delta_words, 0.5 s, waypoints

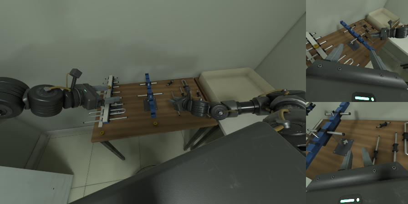R 129 556 441, -46 56 69, 83 0 56, 28. L -187 363 324, 59 53 61, 72 0 -70, 80. Base. Head -21 53. Camera 683, 0 80 60, 100 0 0

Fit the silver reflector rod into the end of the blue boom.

R right 52 down 77 away 10 tipnear 1 cw 25 tipright 1 L right 0
